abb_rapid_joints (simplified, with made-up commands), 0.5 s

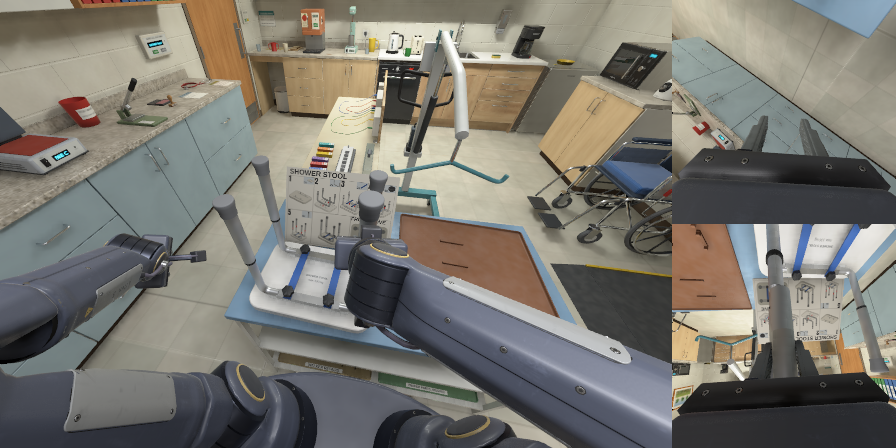R joints 59 -11 117 118 126 -49 -101, 362 10 366, 78 9 -62, -11 99 0, 30. L joints 51 -15 10 127 128 -20 -73, 309 503 240, 40 50 -77, -82 -17 -54, 45. Torso joints 511. Base. Camera 51 15 727, 69 12 -71, 18 -98 0
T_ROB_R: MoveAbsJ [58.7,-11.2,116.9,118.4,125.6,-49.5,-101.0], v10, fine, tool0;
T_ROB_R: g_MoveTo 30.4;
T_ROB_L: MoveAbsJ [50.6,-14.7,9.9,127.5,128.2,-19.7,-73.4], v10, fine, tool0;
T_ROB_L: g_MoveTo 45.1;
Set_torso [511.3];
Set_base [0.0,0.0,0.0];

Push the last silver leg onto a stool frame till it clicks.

T_ROB_R: MoveAbsJ [61.1,-12.5,118.5,120.8,124.2,-46.7,-98.3], v30, fine, tool0;
T_ROB_R: g_MoveTo 0.0;
T_ROB_L: MoveAbsJ [50.6,-14.7,10.0,127.4,128.2,-19.8,-73.4], v10, fine, tool0;
Set_base [0.0,-0.2,0.0];
